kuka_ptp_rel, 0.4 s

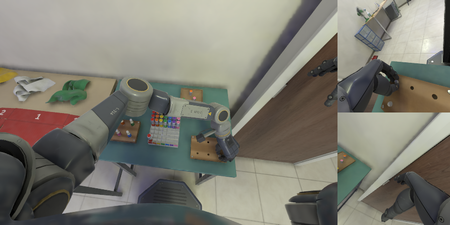R joints 82 74 -55 101 72 -90 8, 452 -421 1210, 0 0 -100, 100 0 0, 96, tips 15 -12 123, 21 106 124, 4 106 125, -13 107 122, -28 104 102. L joints -19 66 -102 52 -63 53 100, 303 -205 887, 0 0 -100, 72 70 0, 6, tips 15 -35 124, 24 -56 125, 6 -57 125, -10 -40 66, -21 -39 59. Torso joints 710. Base. Head 7 59. Camera 101 5 1555, 51 6 -86, 12 -99 0

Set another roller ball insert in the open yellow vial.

L: PTP_REL {A1 0.72, A2 0.97, A3 -0.23, A4 1.61, A5 -0.08, A6 0.14, A7 1.16}
L: GRIP(0.5)
L: SET_thumb({thumb_x 1.0, thumb_y -3.2, thumb_z -1.3})
L: SET_index({index_x -0.4, index_y 1.6, index_z -0.1})
L: SET_middle({middle_x 0.0, middle_y 1.5, middle_z -0.7})
